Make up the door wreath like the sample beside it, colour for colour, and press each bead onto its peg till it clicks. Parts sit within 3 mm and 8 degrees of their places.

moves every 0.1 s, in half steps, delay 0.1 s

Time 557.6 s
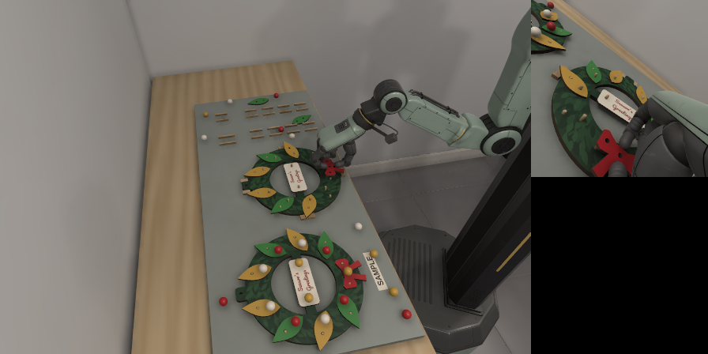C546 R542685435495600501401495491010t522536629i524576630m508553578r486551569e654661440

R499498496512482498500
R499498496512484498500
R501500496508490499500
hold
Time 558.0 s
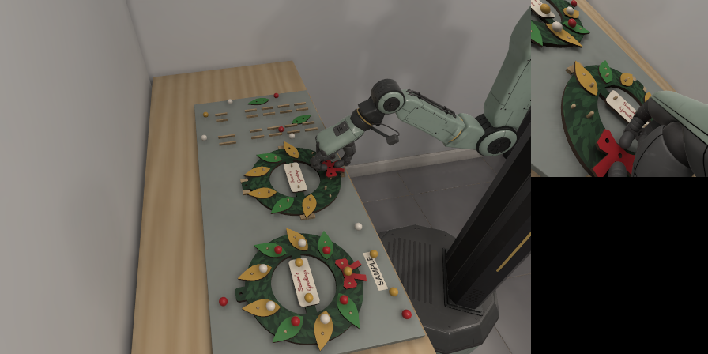C546 R541685434496599509402498479010t522536629i524576630m508553578r486551569e651661441

R500500500
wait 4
R500502500
R500504500
R500506500
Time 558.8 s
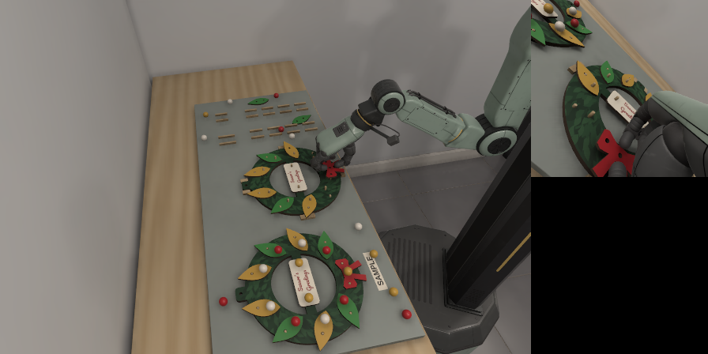C546 R541685434496599510403498478010t522536629i524576630m508553578r486551569e651661441

R500506500
R500506500
R500508500
R500508500
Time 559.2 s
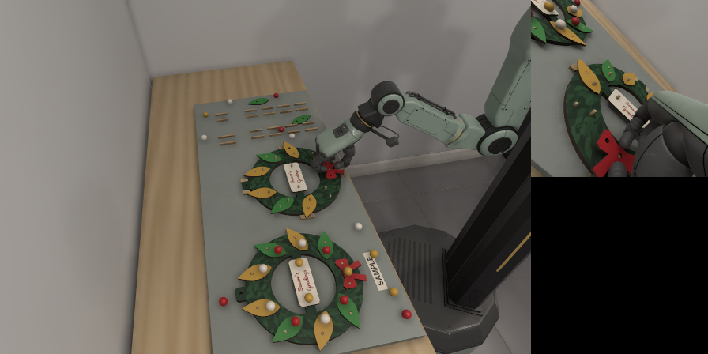C546 R541686434496599510403498478010t522536629i524576630m508553578r486551569e652661441

R500508500
R500508500
R500508500
hold
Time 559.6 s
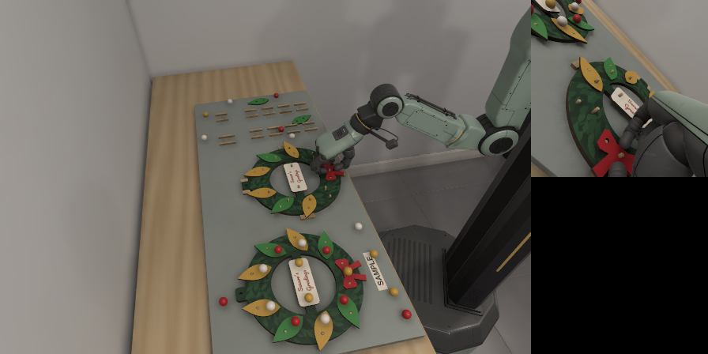C546 R541688434496599510403498478010t522536629i524576630m508553578r486551569e653661441

hold
hold
Rt500502499i500498499m500500501r500500501
Rt501497501i500502500m500499505r500499505
Rt500493501i499508500m500500507r500497508
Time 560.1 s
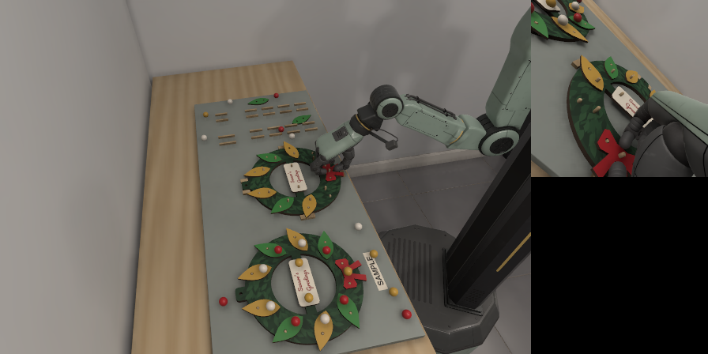C546 R541689434496599510403498478010t522536629i524576630m508553578r486551570e653661441

Rt500492500i499509501m500500507r500498508
Rt500494500m499500507r500499506
hold
Rt500499500m500500503
